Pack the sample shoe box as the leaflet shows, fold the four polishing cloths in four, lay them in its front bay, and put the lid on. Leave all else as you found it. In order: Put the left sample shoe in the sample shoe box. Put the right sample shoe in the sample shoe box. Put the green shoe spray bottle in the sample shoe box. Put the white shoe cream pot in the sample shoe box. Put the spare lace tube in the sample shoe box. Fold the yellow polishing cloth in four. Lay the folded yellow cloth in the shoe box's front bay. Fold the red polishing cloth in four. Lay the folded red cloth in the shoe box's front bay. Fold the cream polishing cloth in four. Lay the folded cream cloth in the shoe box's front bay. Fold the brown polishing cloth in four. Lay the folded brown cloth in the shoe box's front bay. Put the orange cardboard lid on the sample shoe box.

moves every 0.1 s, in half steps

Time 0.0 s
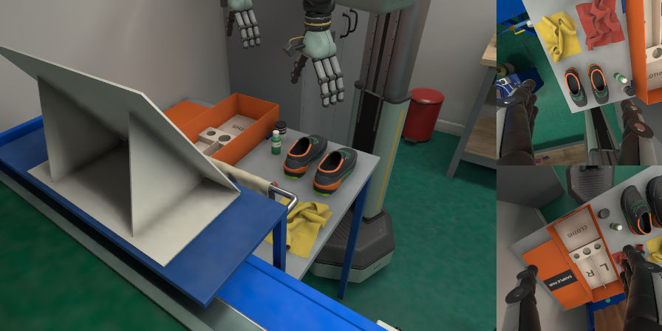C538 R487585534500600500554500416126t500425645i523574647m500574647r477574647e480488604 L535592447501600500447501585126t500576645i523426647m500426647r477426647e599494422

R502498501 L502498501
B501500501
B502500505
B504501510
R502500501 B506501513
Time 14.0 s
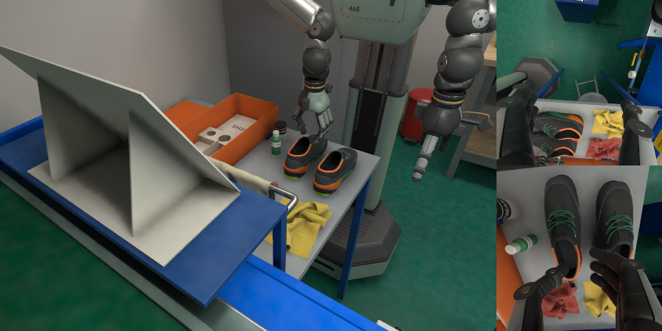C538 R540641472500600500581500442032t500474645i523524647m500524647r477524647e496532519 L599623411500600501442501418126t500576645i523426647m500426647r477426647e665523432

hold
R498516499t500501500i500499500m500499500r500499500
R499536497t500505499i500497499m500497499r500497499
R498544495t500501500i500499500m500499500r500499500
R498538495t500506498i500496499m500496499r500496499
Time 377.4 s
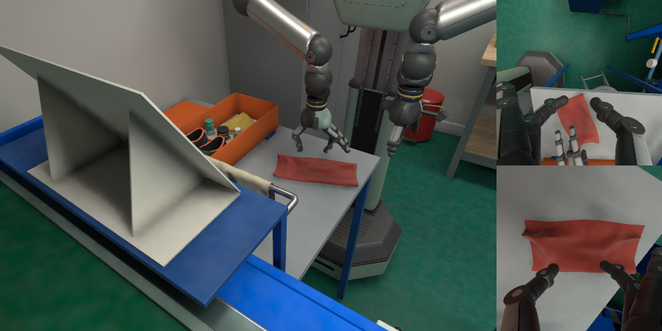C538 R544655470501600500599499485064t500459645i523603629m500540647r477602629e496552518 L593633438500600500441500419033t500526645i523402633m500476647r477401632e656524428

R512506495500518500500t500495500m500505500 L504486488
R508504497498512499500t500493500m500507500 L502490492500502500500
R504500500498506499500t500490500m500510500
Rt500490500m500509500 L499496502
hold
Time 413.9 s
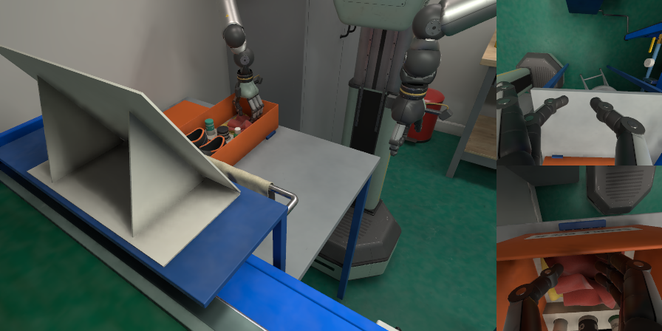C538 R489664546500600500582499442048t500466645i523532647m500531647r477532647e469547603 L593631436500600500440500420033t500526645i523402633m500476647r477401632e657523428

R501510503
R501510503
R500506500
R498502495
R497500492
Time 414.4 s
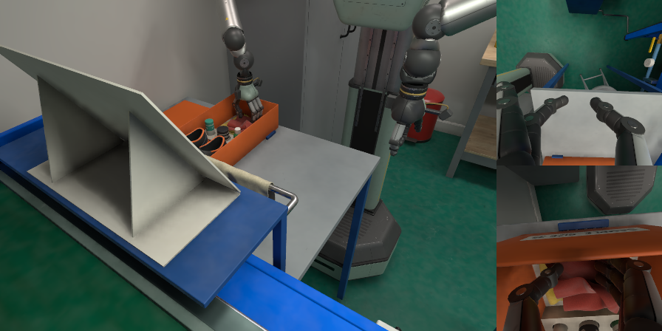C538 R488667546500600500582499442048t500466645i523532647m500531647r477532647e469548602 L593631436500600500440500420033t500526645i523402633m500476647r477401632e657523428

R496500491
R495498493
R495498493
R496498491
R496500491
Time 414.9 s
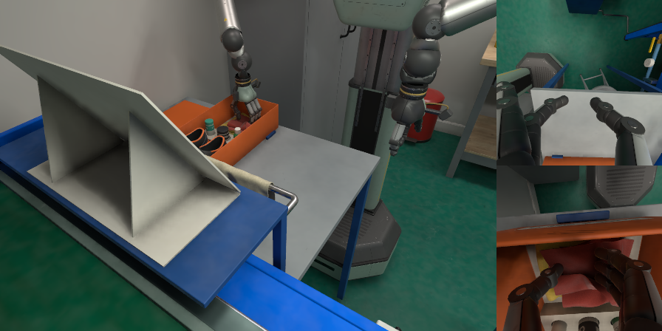C538 R487667543500600500582499442048t500466645i523532647m500531647r477532647e468548599 L593631436500600500440500420033t500526645i523402633m500476647r477401632e657523428

R495500493
R495498493
R496498491
R496498491
R496498491
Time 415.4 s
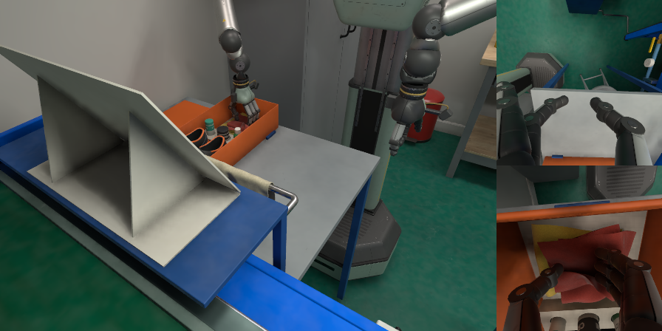C538 R485667541500600500582500442048t500466645i523532647m500531647r477532647e468548597 L593631436500600500440500420033t500526645i523402633m500476647r477401632e657523428

R496498491
R495498493
R495498493
R496498491
R496498491
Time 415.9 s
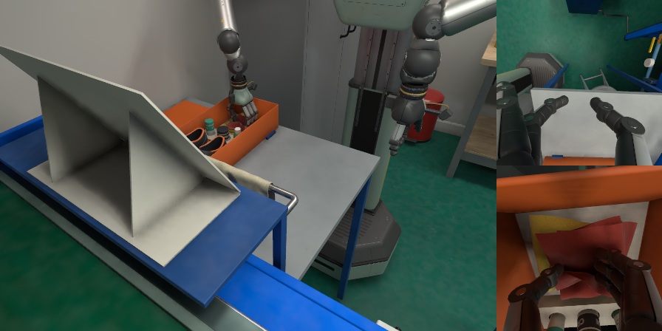C538 R483667538500600500582499442048t500466645i523532647m500531647r477532647e467548595 L593631436500600500440500420033t500526645i523402633m500476647r477401632e657523428

R496498491
R495498493
R495498493
R495498493
R495498493
